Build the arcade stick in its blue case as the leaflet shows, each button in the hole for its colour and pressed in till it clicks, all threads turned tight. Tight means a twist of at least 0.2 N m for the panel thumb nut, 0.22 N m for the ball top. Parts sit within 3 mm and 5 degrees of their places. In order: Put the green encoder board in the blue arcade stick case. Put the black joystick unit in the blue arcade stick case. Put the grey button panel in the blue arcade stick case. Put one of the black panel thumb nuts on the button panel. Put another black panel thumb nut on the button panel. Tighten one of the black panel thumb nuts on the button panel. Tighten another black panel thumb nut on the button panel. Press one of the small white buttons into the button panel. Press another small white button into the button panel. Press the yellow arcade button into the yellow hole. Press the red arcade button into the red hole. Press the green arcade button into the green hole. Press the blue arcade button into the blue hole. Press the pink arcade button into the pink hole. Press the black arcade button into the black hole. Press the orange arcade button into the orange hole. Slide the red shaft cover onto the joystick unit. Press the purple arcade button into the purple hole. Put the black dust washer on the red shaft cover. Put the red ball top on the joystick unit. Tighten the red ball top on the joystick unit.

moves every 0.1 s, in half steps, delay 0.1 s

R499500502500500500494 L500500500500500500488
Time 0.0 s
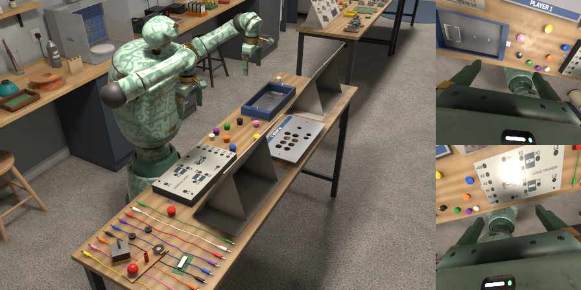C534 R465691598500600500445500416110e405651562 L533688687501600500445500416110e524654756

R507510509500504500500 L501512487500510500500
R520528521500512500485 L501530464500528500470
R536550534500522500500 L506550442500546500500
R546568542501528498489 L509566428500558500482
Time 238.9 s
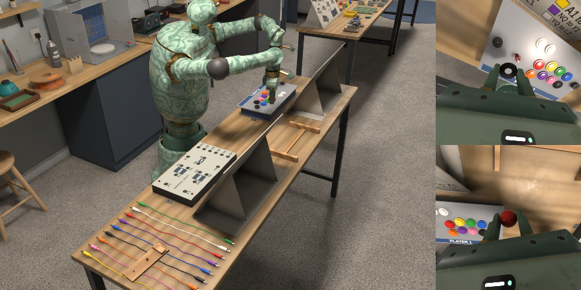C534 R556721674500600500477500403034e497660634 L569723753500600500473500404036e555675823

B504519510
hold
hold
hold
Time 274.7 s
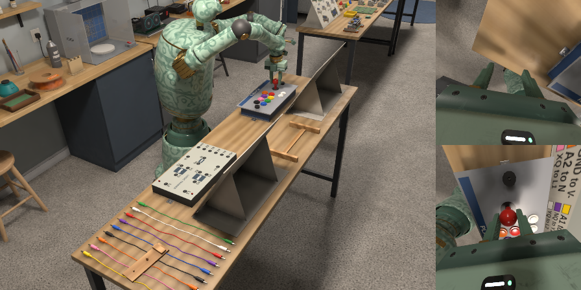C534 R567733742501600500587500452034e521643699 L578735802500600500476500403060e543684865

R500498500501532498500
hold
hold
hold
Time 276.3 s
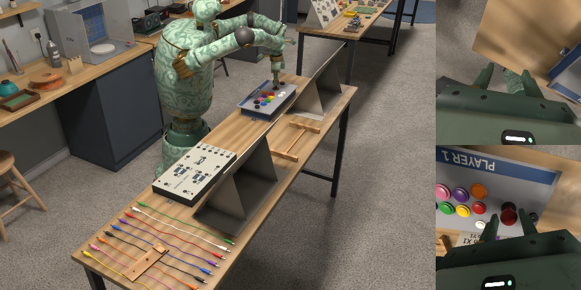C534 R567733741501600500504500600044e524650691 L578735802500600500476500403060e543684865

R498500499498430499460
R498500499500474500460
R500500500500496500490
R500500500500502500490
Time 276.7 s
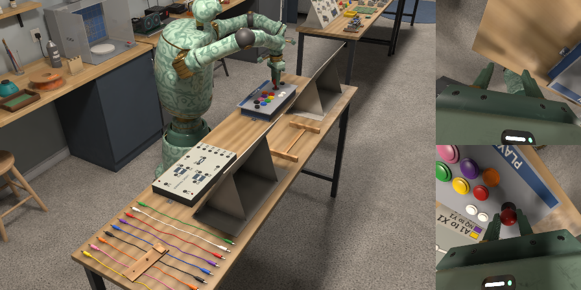C534 R567733741501600500462500592034e525651690 L578735802500600500476500403060e543684865

R498500499500502500490
hold
hold
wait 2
R499500502500522500500
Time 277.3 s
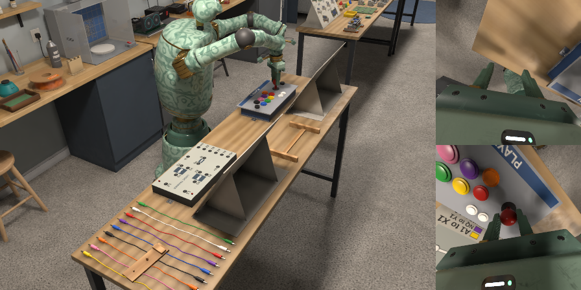C534 R567733741501600500463500593034e525651690 L578735802500600500476500403060e543684865

R499500502502546501500
R498500499502556501500
R498500499502556501500e498492510
R498500499502556501500
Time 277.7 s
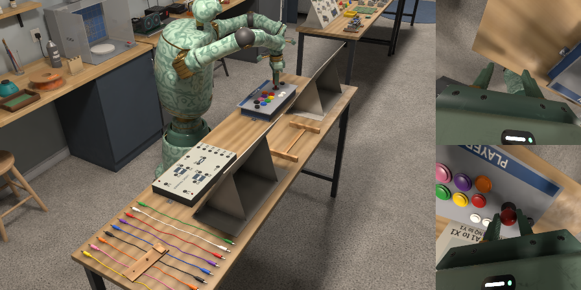C534 R567733741501600500494500600034e525651690 L578735802500600500476500403060e543684865

R500500500500556500500
R500500500500554500500
R500500500500554500500
R500500500503556499500
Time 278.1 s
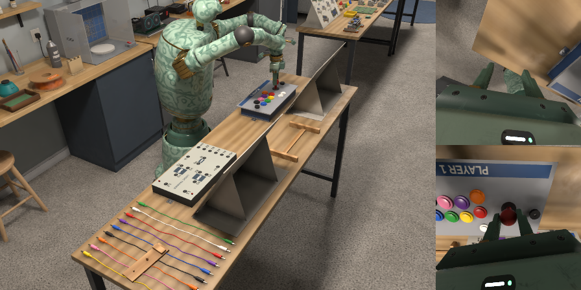C534 R567733742501600500535500594034e524649692 L578735802500600500476500403060e543684865

R500500500503556499500
R500500500502554501500
R500500500500554500500
R500500500500556500500
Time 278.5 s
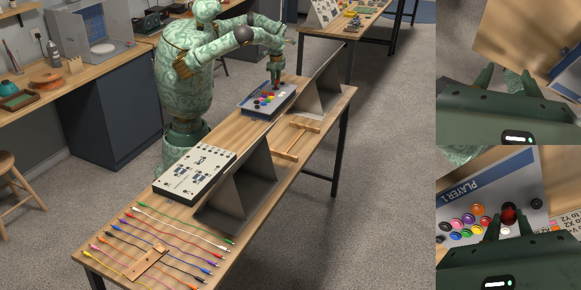C534 R567733742500600500570500572034e523648693 L578735802500600500476500403060e543684865

R501500498501556498500
R501500498501556498500
R500500500503556499500
R500500500502556501500
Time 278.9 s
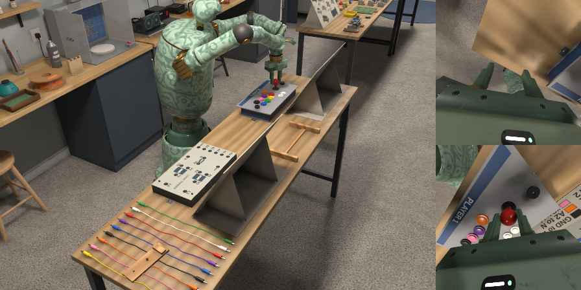C534 R567733741501600500593499537034e523647694 L578735802500600500476500403060e543684865

R500500500500554500500
R500500500501556498500
R500500500501556498500
R501500498501554498500
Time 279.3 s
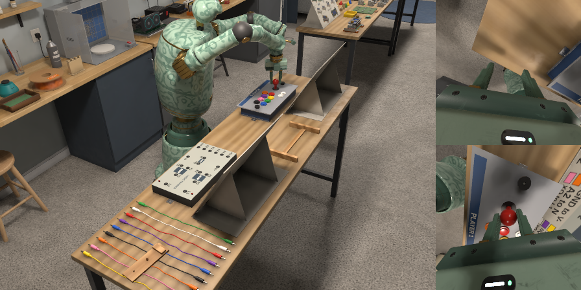C534 R567733742501600500600499496034e522646696 L578735802500600500476500403060e543684865

R501500498500554500500
R500500500500556500500
R500500500501552498500
R498500499501532498500
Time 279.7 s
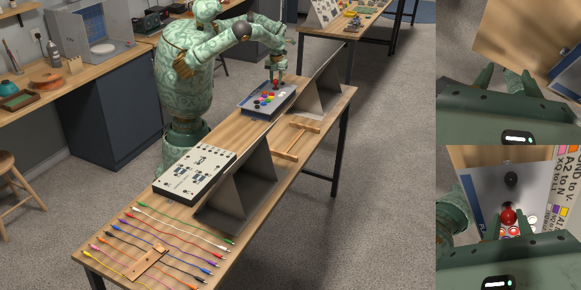C534 R567733742500600500590500456034e522644697 L578735802500600500476500403060e543684865

hold
hold
R498500499498454499510
R498500499498408499500
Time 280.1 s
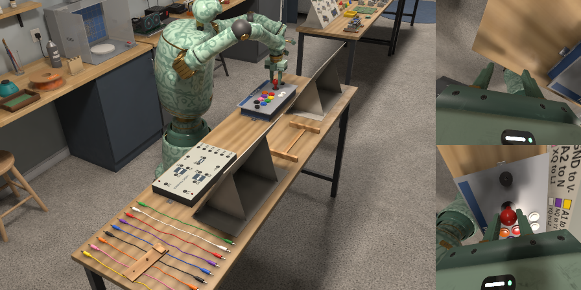C534 R567733742501600500588499452034e521644698 L578735802500600500476500403060e543684865

R500500500498392499500
R500500500498390499500
R498500499498390499500
R497500501498390499500
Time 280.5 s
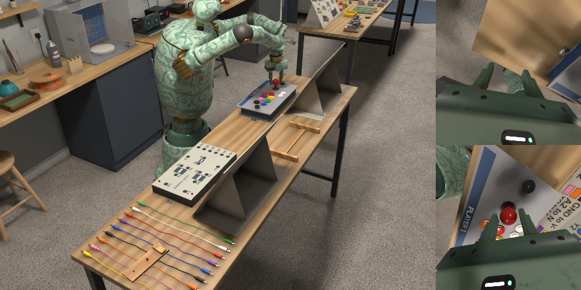C534 R567733741501600500596499529044e523647694 L578735802500600500476500403060e543684865

R498500499498388499500
R500498500498390499500e503506497
R499500502498390499500
R499498502498390499500
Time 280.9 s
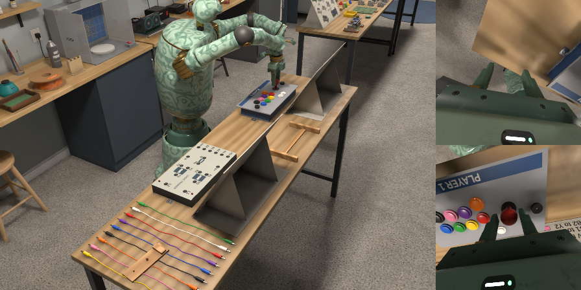C534 R567733741501600500543500590044e524649692 L578735802500600500476500403060e543684865

R498498499498390499500
R498500499498398499460
R498500499500436500460
R500500500500476500467
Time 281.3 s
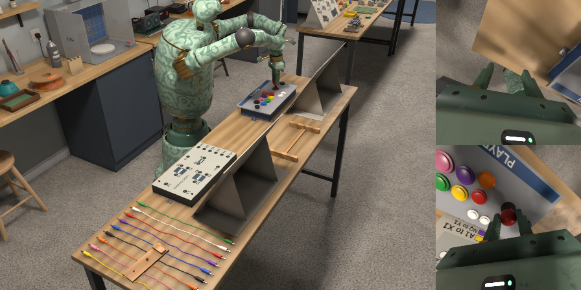C534 R567733742501600500469500595033e525651690 L578735802500600500476500403060e543684865

hold
hold
hold
R498500499500524500500
R498500499500546500500
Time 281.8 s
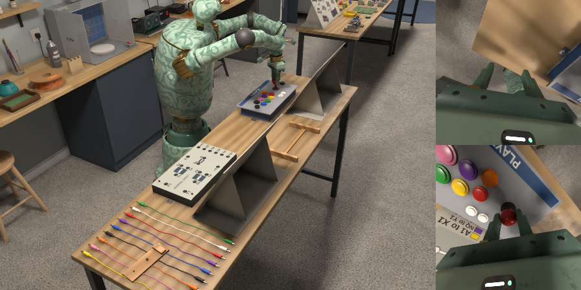C534 R567733742501600500465500594033e525651690 L578735802500600500476500403060e543684865

R498500499500556500500
R498500499502556501500
R500500500502556501500
R500500500500556500500
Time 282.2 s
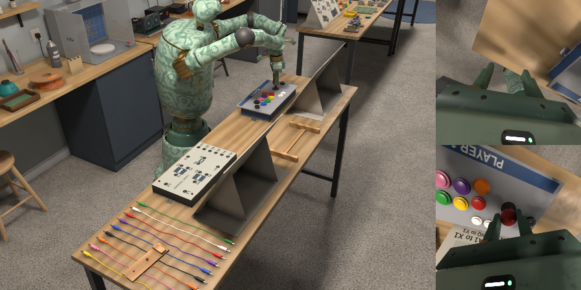C534 R567733741501600500502500600033e524650691 L578735802500600500476500403060e543684865

R500500500500556500500
R500500500503554499500
R500500500503554499500
R498500499500556500500e496490509
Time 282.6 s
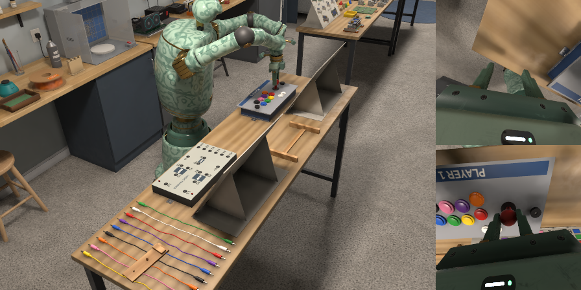C534 R567733742501600500542500591033e524650691 L578735802500600500476500403060e543684865

R498500499500556500500
R498500499500554500500
R499500497502542501500
R500500500500496500500
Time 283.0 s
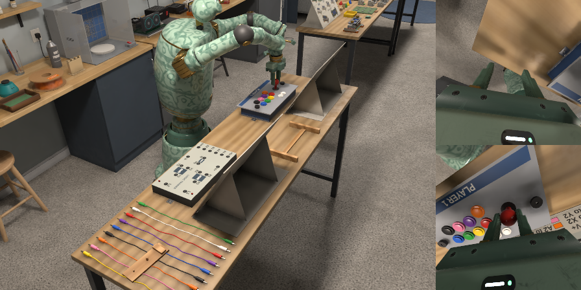C534 R567733742501600500574499567033e524648693 L578735802500600500476500403060e543683865

hold
hold
hold
hold
R498500499500524500500
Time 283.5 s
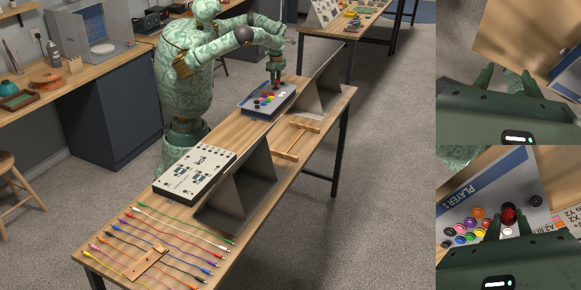C534 R567733742501600500574500568032e524648693 L578735802500600500476500403060e543683865

R498500499500544500500
R498500499500536500500
hold
hold
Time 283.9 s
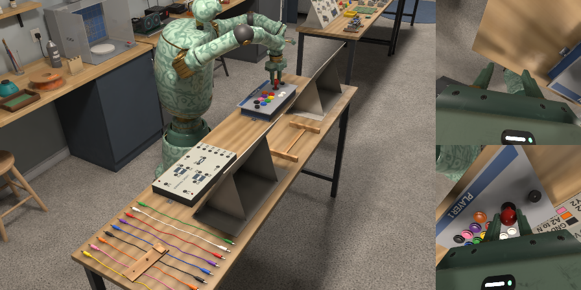C534 R567733742501600499586499552033e523648694 L578735802500600500476500403060e543683865

hold
R498500499500502500512
hold
R500498500
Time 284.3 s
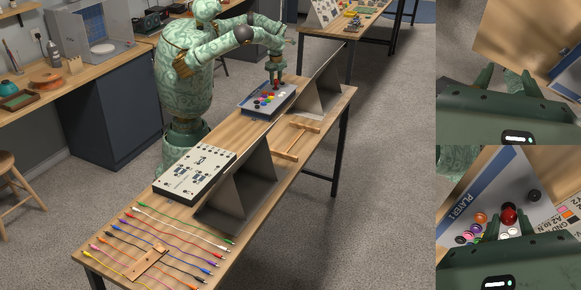C534 R567733742501600499586500551045e523648694 L578735802500600500476500403060e543683865

hold
R497486501
R496466500
R483448495500500500504
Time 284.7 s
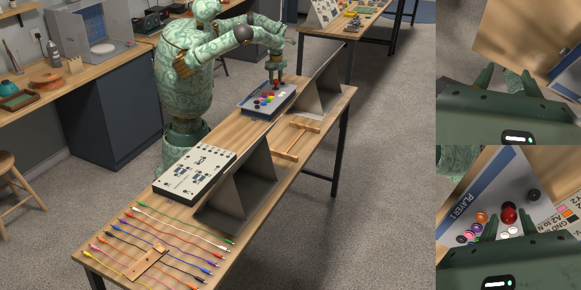C534 R567731742501600500586499550045e523647694 L578735802500600500476500403060e543683865

R462436491
R442440488502500501509
R427458484
R425474483501500503504
